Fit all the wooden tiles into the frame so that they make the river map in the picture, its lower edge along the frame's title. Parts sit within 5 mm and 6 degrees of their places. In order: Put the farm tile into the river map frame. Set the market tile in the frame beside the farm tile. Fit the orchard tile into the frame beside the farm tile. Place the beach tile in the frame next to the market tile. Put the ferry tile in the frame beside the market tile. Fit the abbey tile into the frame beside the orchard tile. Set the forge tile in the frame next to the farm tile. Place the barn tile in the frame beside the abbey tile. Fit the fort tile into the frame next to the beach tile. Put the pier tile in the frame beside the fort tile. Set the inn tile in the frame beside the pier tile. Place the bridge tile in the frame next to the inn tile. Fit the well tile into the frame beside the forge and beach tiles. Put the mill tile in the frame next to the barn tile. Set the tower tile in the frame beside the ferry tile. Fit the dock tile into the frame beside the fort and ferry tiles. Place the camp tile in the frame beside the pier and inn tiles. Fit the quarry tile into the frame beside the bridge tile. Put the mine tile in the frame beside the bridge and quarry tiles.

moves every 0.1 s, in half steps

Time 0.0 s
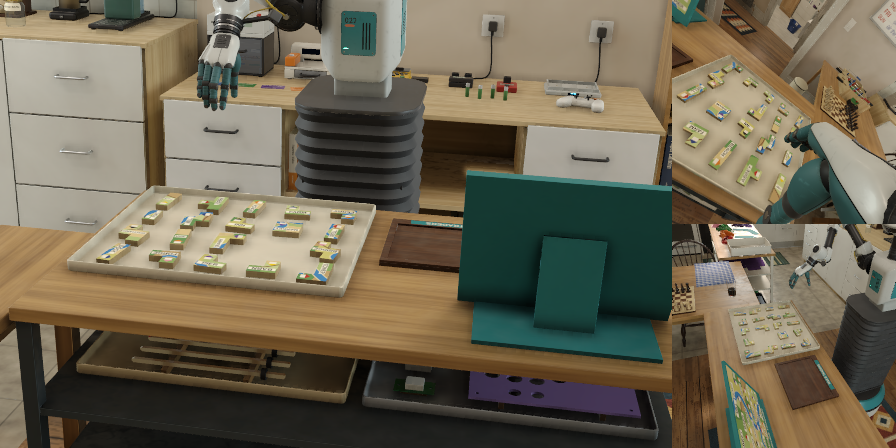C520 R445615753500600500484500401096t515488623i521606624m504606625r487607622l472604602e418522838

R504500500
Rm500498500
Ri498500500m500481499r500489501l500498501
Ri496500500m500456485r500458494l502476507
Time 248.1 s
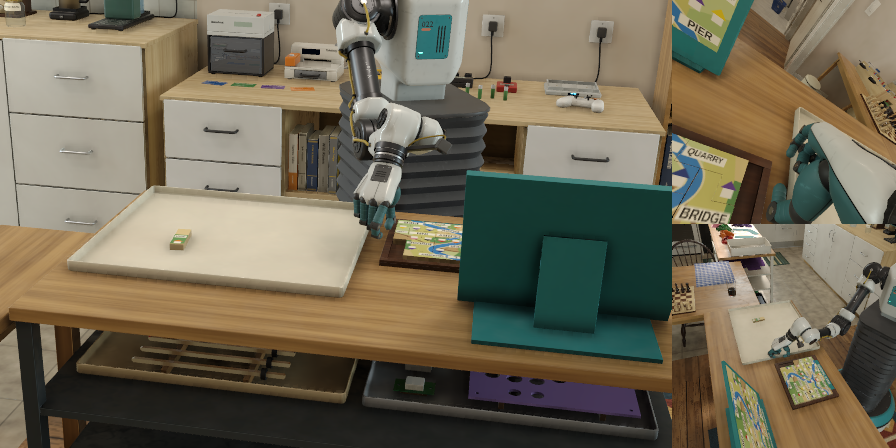C520 R526662674501600501459501409023t516520607i516573608m506543574r490540566l478539560e529641771

R385500517500542500500
R385500517502542501500
R387500518501540503500
R385500517499540502500
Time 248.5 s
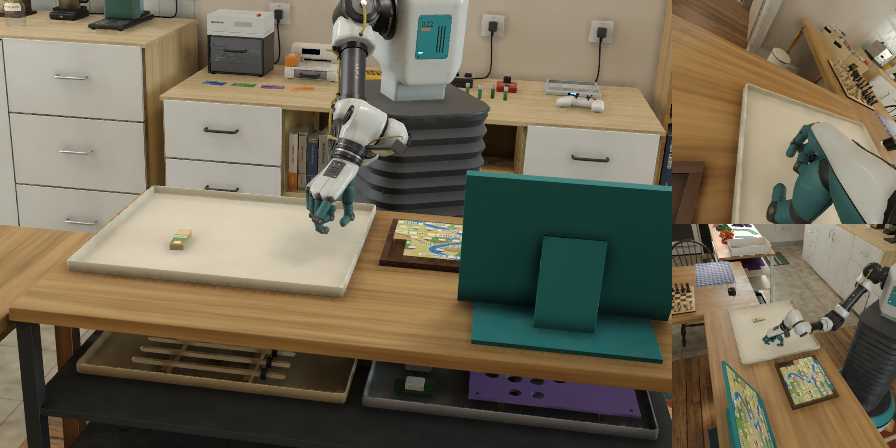C520 R503662677501600501435501424023t516520607i516574608m506543574r490540566l478539560e515642771

R388502516499540502500
R386498515499540502500
R385500517502542501500
R385500517502542501500
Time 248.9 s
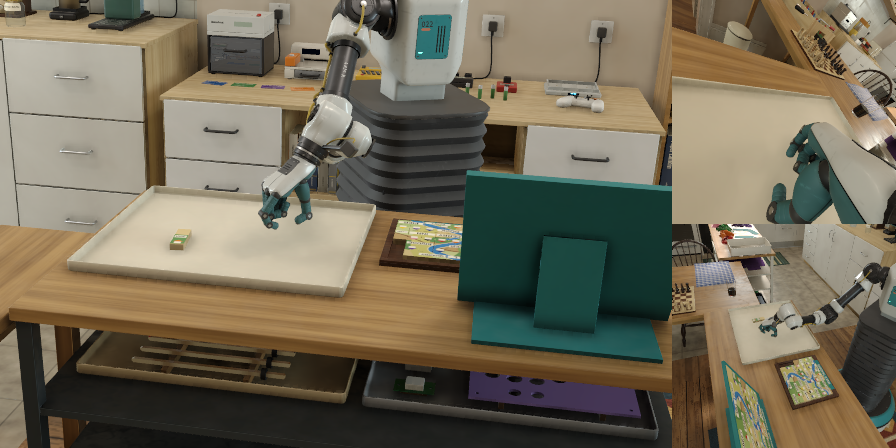C520 R479662680501600501416501446023t516520607i516574608m506543574r490540566l478539560e500640770

R385500517499540502500
R386500515499540502500
R385502517499540502500
R388504516500540500500
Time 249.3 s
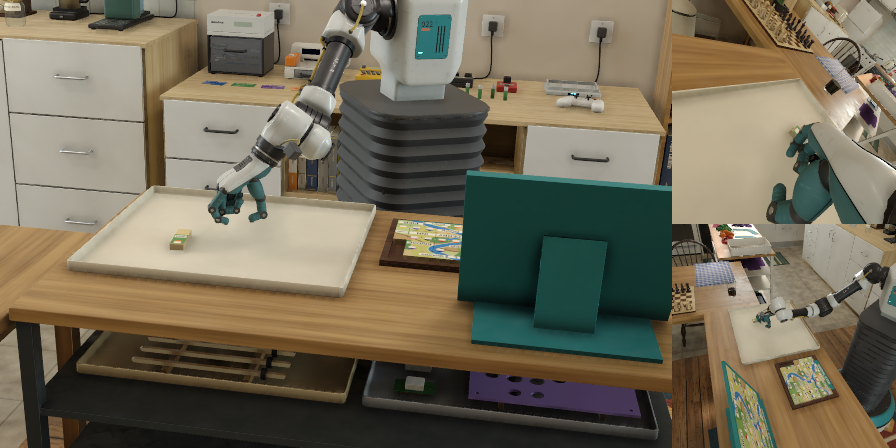C520 R456662683501600500404501472023t516520607i516574608m506543574r490540566l478539560e488634769

R385510517502540501500
R391514516501540503500
R398516515499538502500
R419516512499530502500
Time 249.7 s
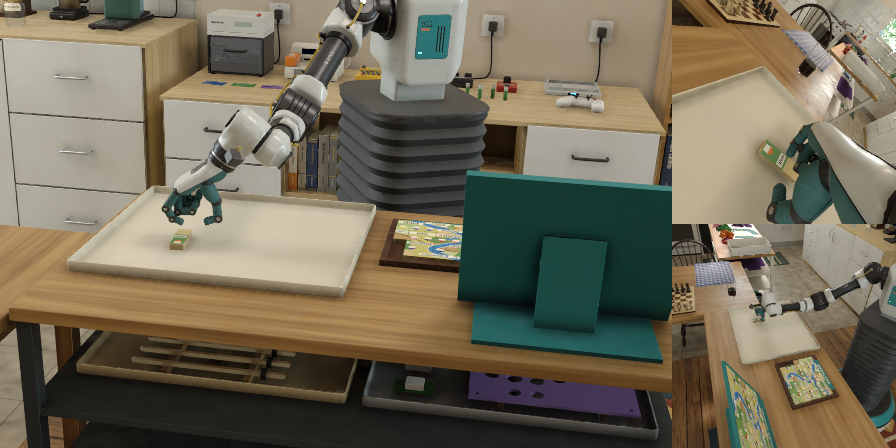C520 R434665686501600500400501499023t516520607i516574608m506543574r490540566l478539560e482626765

R451512508499518502500
R479508505499508502500
hold
hold
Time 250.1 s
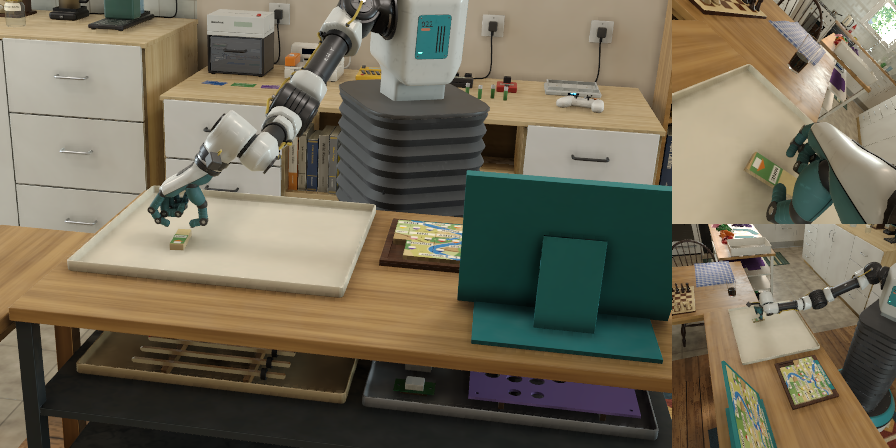C520 R429666687500600500400500505023t516520607i516574608m506543574r490540566l478539560e482623762

hold
hold
R502510501
R503520499502498501500
R503528499
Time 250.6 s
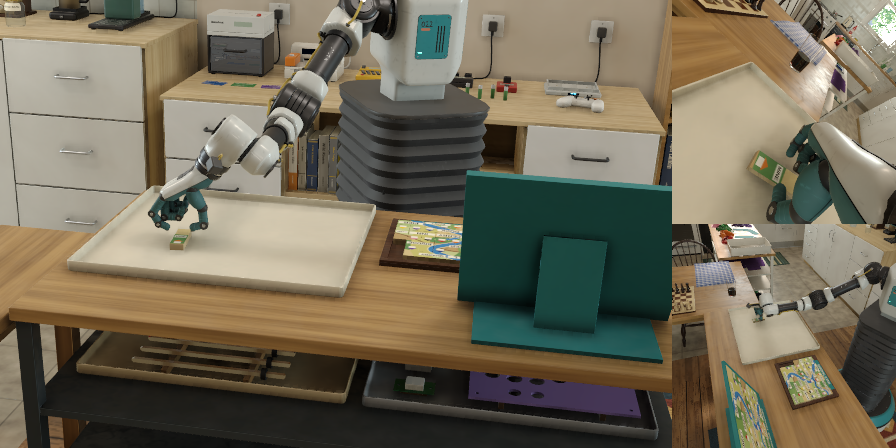C520 R429669687500600501400500504023t516520607i516574608m506543574r490540566l478539560e482623762

R504528502
R501522503
R501514503
hold
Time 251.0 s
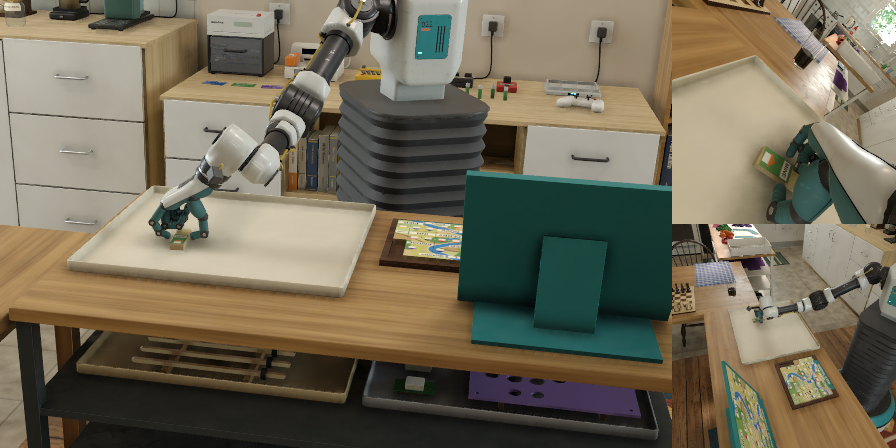C520 R429673687500600501400500504023t516520607i516574608m506543574r490540566l478539560e484623761

hold
hold
Rt501512500i501488500
hold
Ri501489500
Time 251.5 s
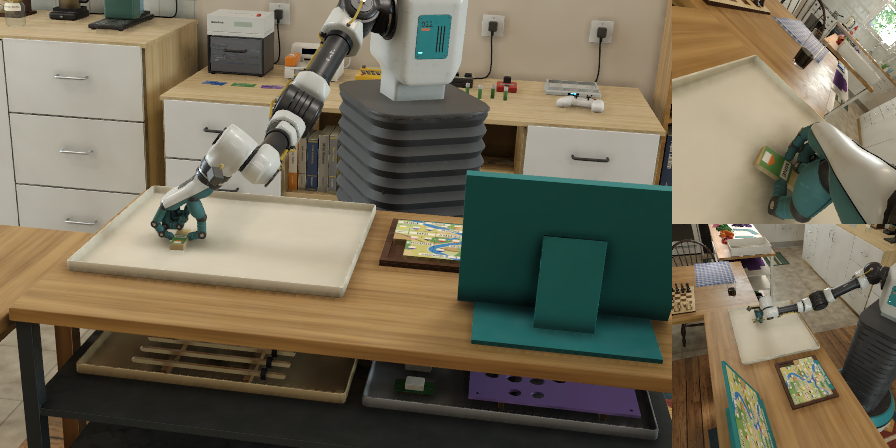C520 R429673687500600501400500504012t517527607i517566609m506543574r490540566l478539560e484623762

Rt500501499i500498498
Rt500500497i501495496m500500498r500500498l501500498
Rt501504496i502491495m500500497r500500497
Rt501506497i502491496m500500497l501500497
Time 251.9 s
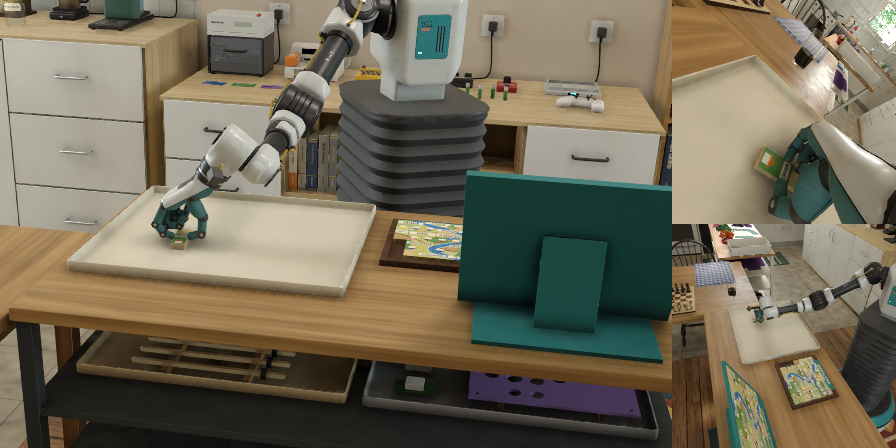C520 R429673687500600501400500504013t517526606i518565607m506543573r490540564l479539558e484623762

Rt501508497i502489496m500500497r500500497
Rt500509497m500500497r500500497l501500497
Rt500509496m500500497r500500497
Rm500500497r500500497l500500498
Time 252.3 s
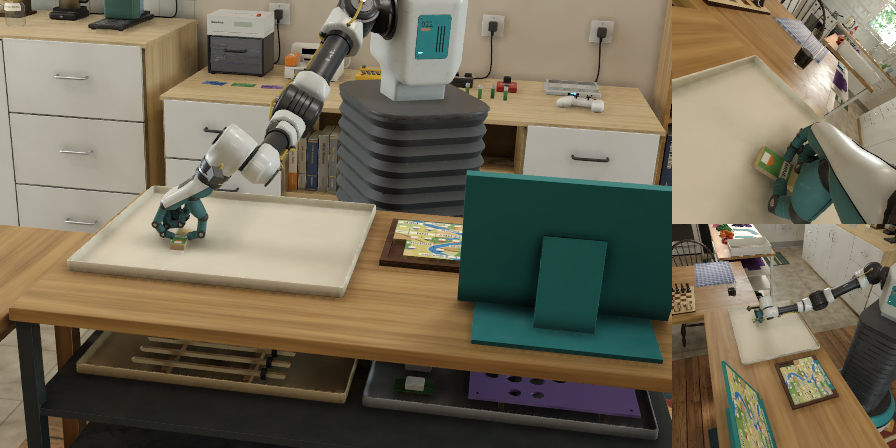C520 R429673687500600501400500504012t518527607i518565608m506543569r490540561l479539555e484623762

R501500503m500500497r500500497l500500498
R501490503
R502478501i502488495m500500497r500501498l500501498
R509462500499494502500
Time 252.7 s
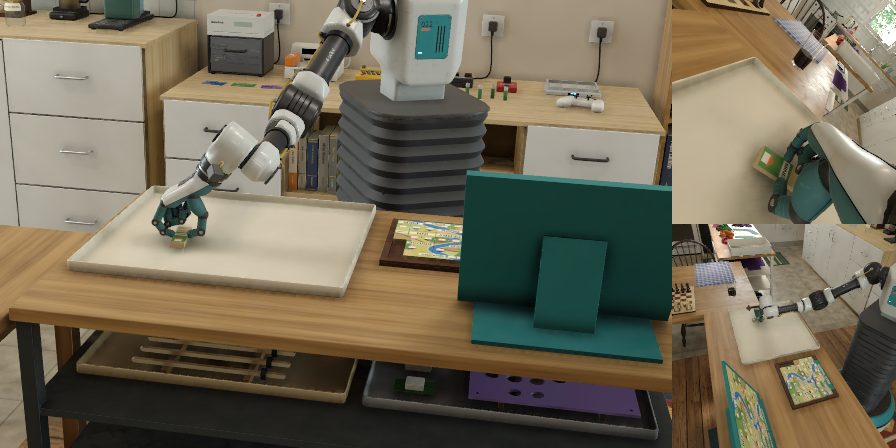C520 R429671687500600501400500504012t518527607i518565608m506543565r491540558l479540553e483623762

R521452499497484501500
R543456500500466500500m500501499r499501499l500501499
R566468498501448498500
R582484498501434498500
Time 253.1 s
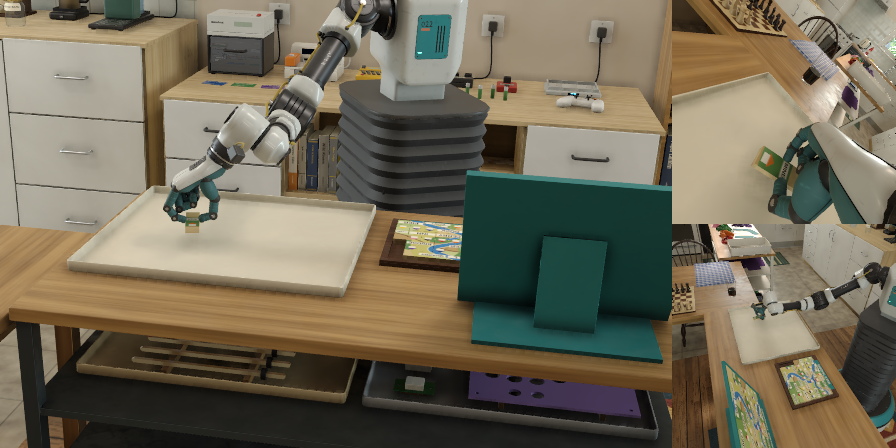C520 R437662686499600500402500482012t518527607i518565609m506544563r490541557l478541552e479629769

R587494498501430498500m500501499r500502499l500501499
R588500496501430498500
R590500495501430498500
R588500496499430497500
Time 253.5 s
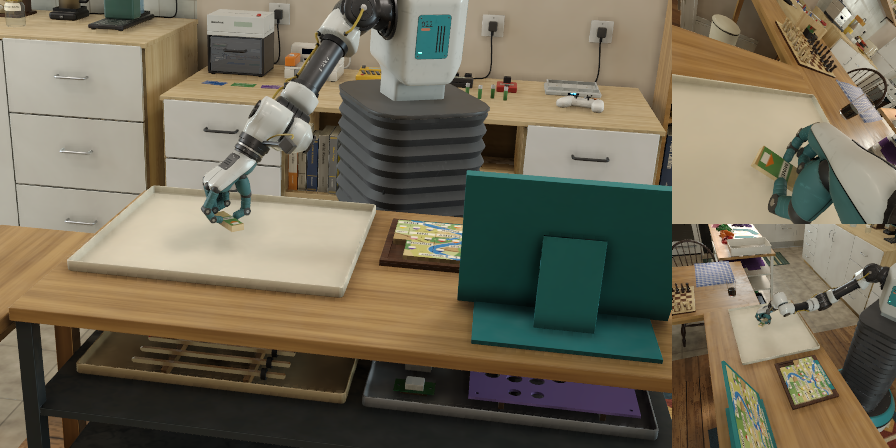C520 R455662685499600501421500438013t518527607i518565609m506545563r490543556l478542551e475635779

R588500496499428497500
R588502496501428498500
R589502494501430498500
R589502494501430498500
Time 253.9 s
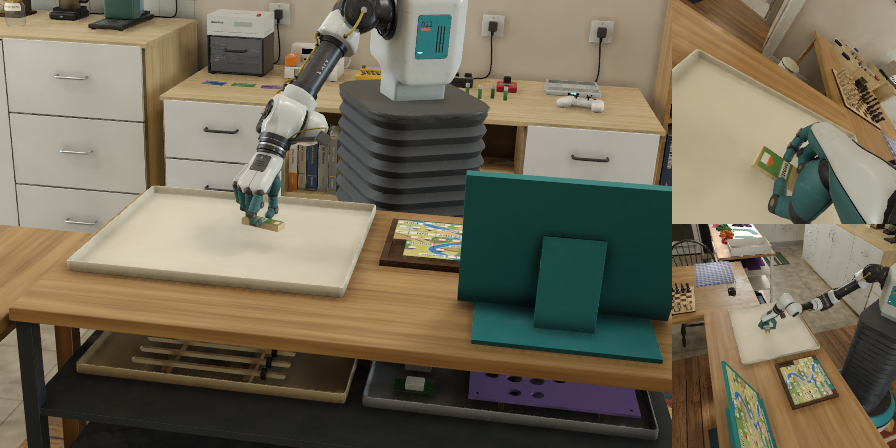C520 R472662684499600502460501408013t518527607i518565609m506545563r490543556l478542551e474637783

R590500495501428498500
R590500495501428498500
R589500494499430497500
R589500494499430497500
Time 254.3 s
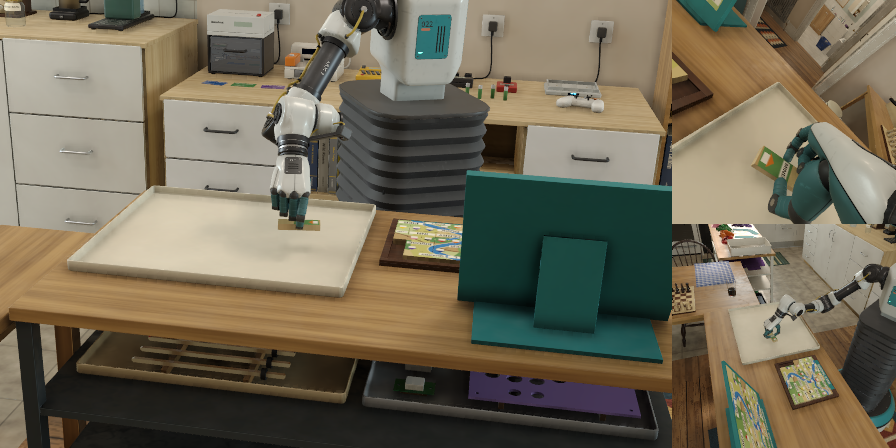C520 R490662683499600502509502400013t518527607i518565609m506545563r490543556l478542551e478639781

R589500494500430500500
R589500494500430500500
R589500497500428500500
R588502496501430498500
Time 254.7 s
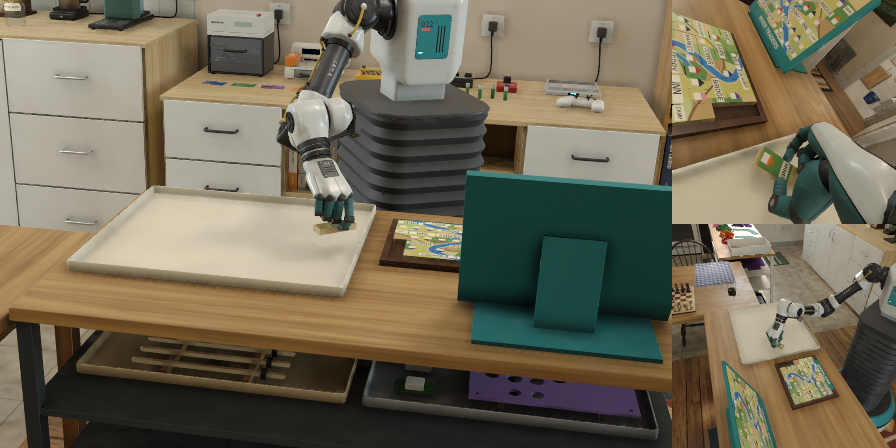C520 R508662681498600502556502417013t518527607i518565609m506545563r490543556l478542551e487639775

R588502496500430500500
R588508496500430500500
R588514496500430500500
R583518496500434500500
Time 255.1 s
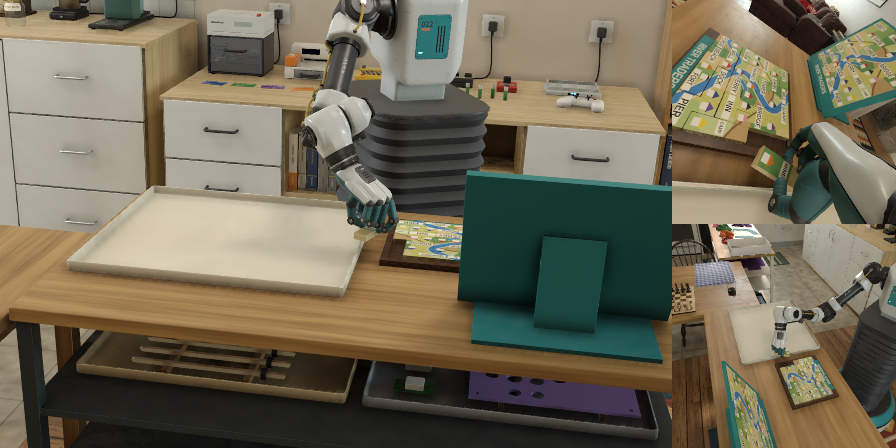C520 R525663680497600501588503453013t518527607i518565609m506545563r490543556l478542551e502635765

R573520497500442500500
R552516500500460500500
R529512501500476500500
R510506503
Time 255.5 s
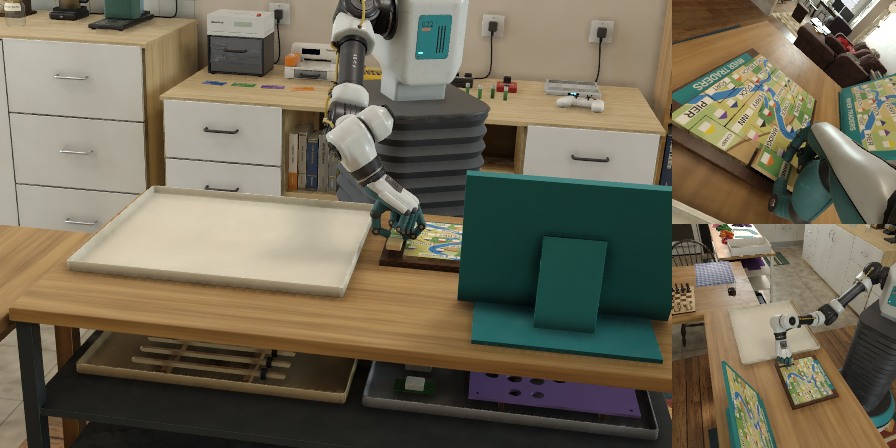C520 R537667679497600501598503483013t518527607i518565609m506545563r490543556l478542551e512629758

hold
hold
hold
R502502501498500499500
R500506500499500497500
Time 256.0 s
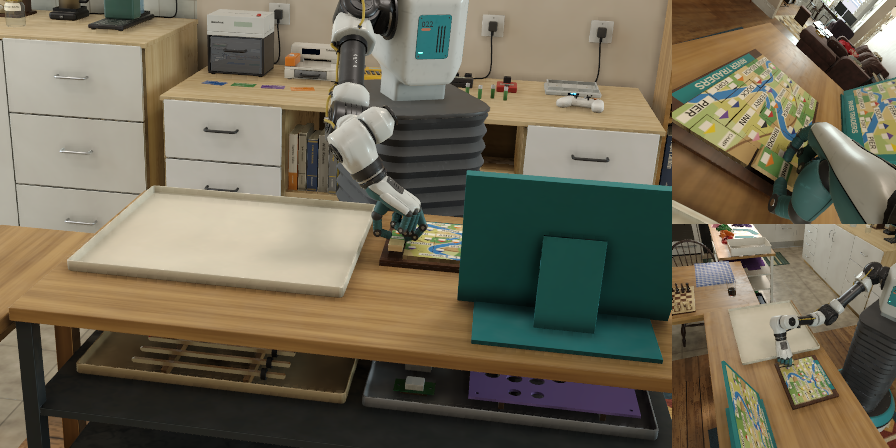C520 R537667679498600500599502484013t518527607i518565609m506545563r490543556l478542551e513629758

R499510502
R499514502
R503514504
hold
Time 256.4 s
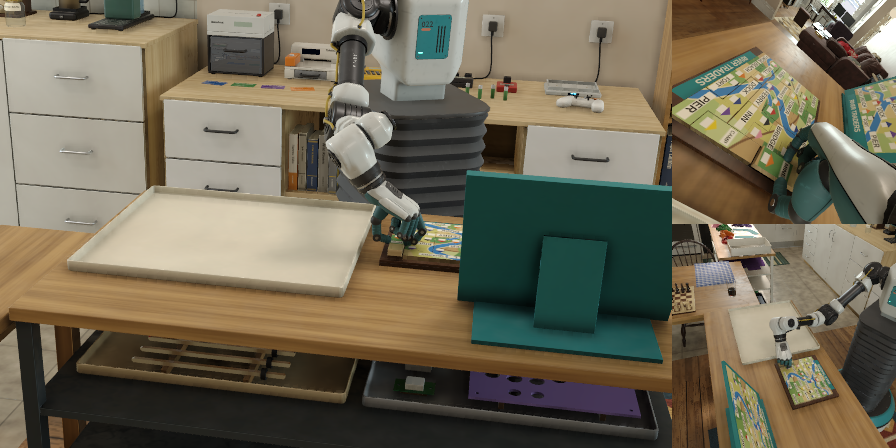C520 R537670679499600500599501484013t518527607i518565609m506545563r490543556l478542551e512629758

R504504505
hold
R503502504
Rt501507497i501491496
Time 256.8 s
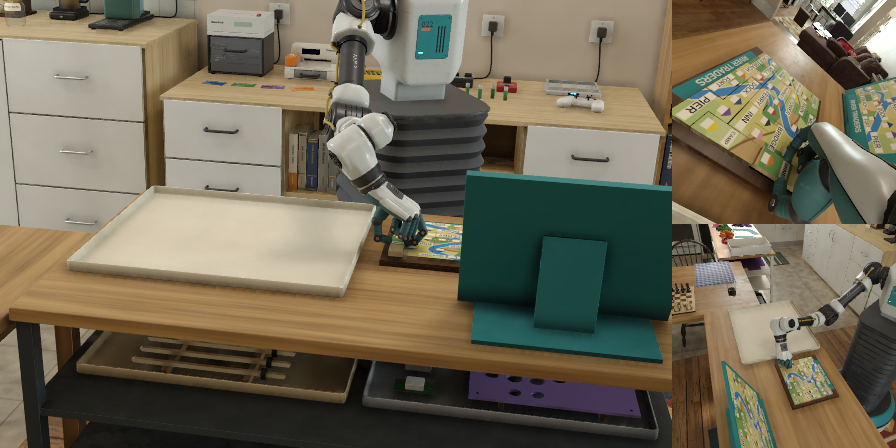C520 R537670680499600500599501484013t518527607i518565609m506545563r490543556l478542551e512630759

Rt500502499i500497499
Rt500499500i500501500
Rt499497500i500503500
Rt499494501i500505500
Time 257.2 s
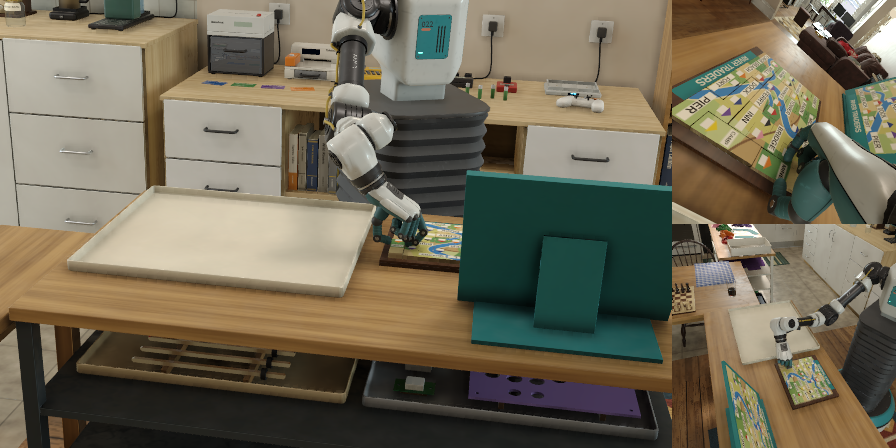C520 R537670680499600500599501483016t517525607i518567609m506545563r490543556l478542551e512630759

R501502503t499496500i499506500m500499502r500499501l500499501
Rt500499499i499504499m500499505r500499502
Rt500501499i499501499m500500506r500498506l501498505
Rm500500506r500499504l501499503
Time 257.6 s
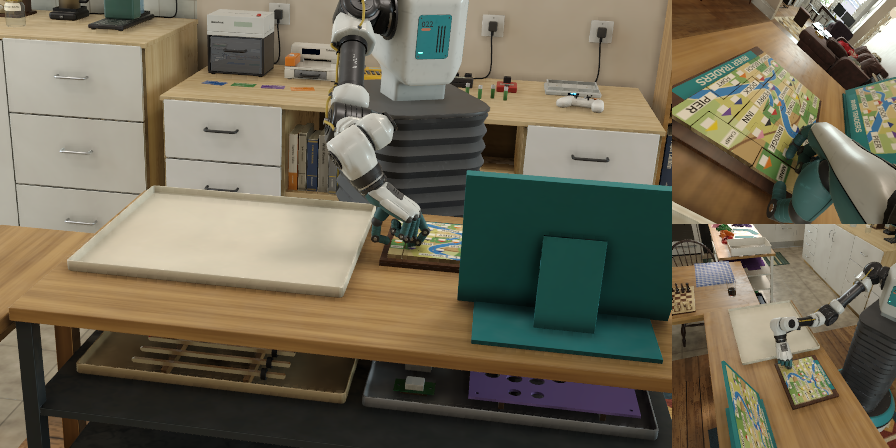C520 R537670680499600500599501483020t517523607i517571608m506544568r490541560l478540554e512630759

Rm500500506l501499506
Rm500499505r500498503
Rr500498503l500499504
Rr500499503l500500502
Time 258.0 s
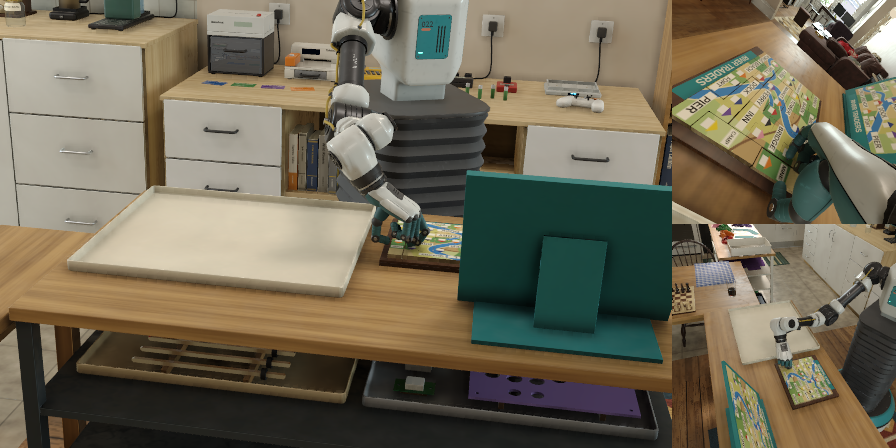C520 R537670680499600500599501483019t517523607i517571608m506543574r490539564l478539559e512630759

Rm500500501l500500501
R502496501r500501501
R502488501r500501501
R503474504r500501501
R502462510497502501500
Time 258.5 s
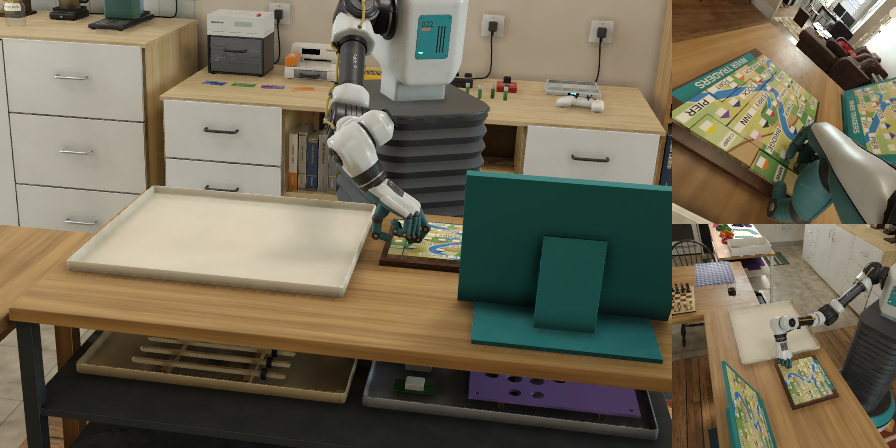C520 R538668680499600500599501483019t517523607i517571608m506544574r490540565l478539559e512630759

R503450520494500499500t498490504i498511505r500500501
R504442536491500500500t497486509i498514509
R506434553490500502500t498488508
R508434567490500502500t499494504
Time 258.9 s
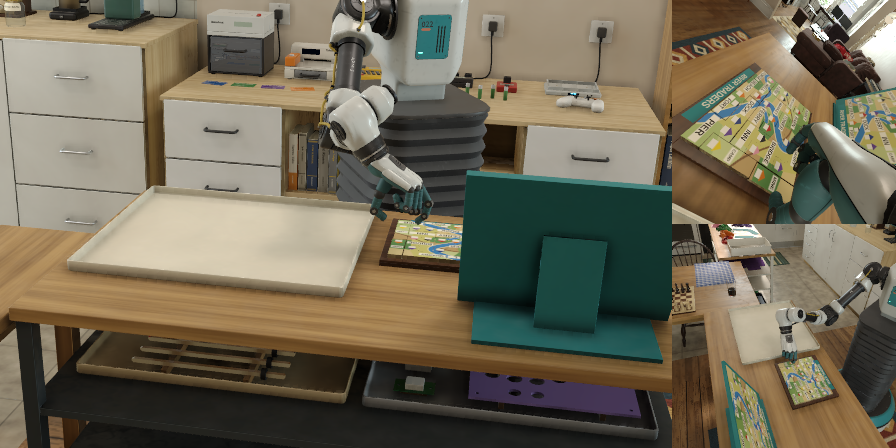C520 R538656686498600494599501483038t515511614i515584616m506544574r490540566l478539559e509635763

R509436574488500501500
R511440580488500501500
R511450578488500501500
R510460573490500502500
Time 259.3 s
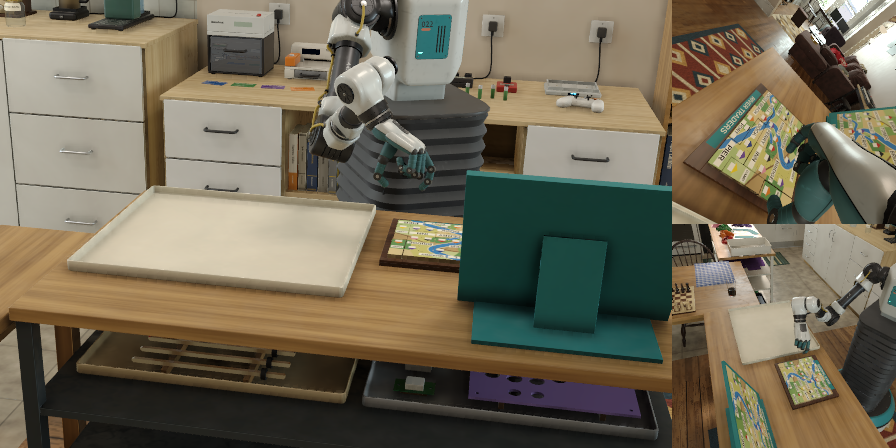C520 R540644701497599485598500483040t515509615i515585617m506544574r490540566l478539559e504642772

R506476557492500503500
R506488541495500502500
R505498525
R503500513500498500500
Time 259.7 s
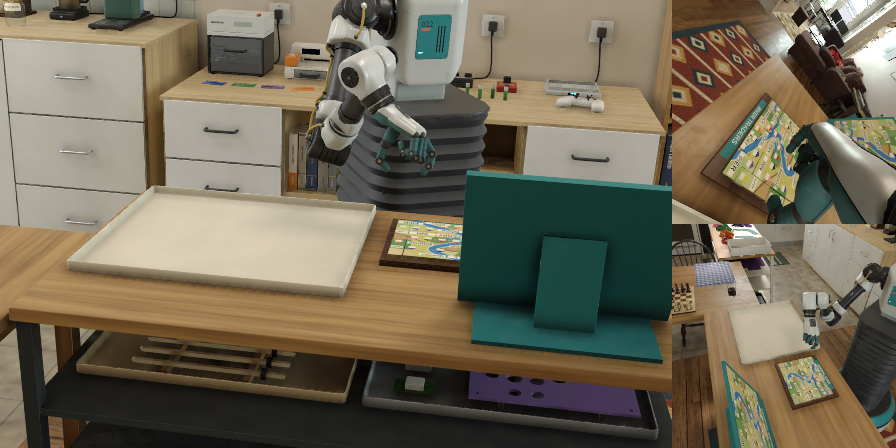C520 R541640709496598481598500482040t515509615i515585617m506544574r490540566l478539559e502645776

hold
hold
hold
hold
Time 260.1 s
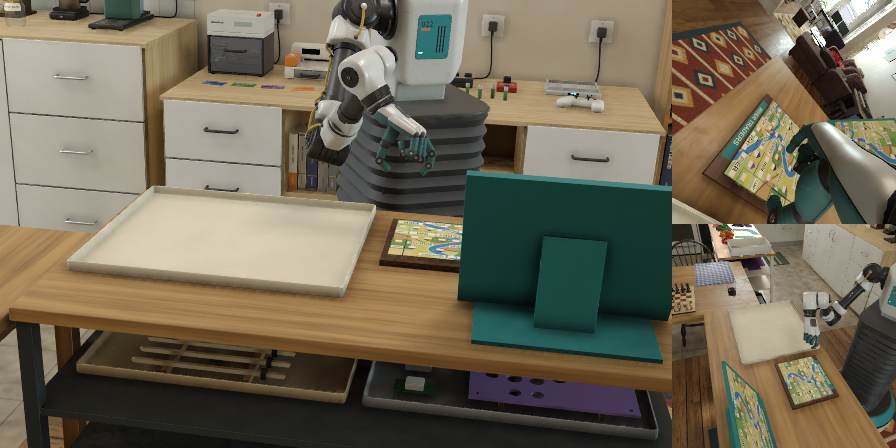C520 R541640710496598481599500483040t515509615i515585617m506544574r490540566l478539559e502645776

hold
hold
hold
hold
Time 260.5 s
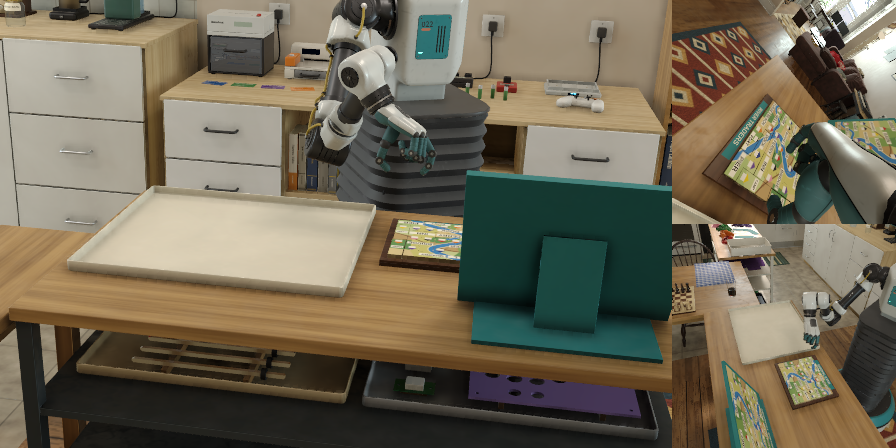C520 R541640710496598481599500483040t515509615i515585617m506544574r490540566l478539559e501645776

hold
hold
hold
hold
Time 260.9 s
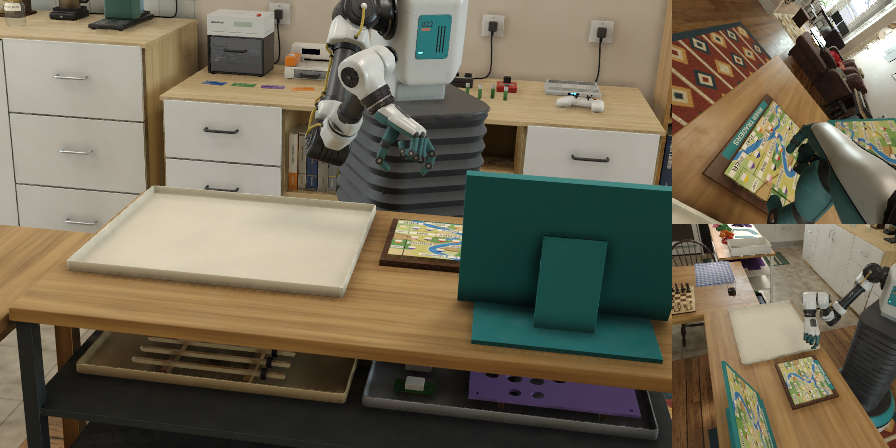C520 R541640710496598481599500483040t515509615i515585617m506544574r490540566l478539559e501645776

done
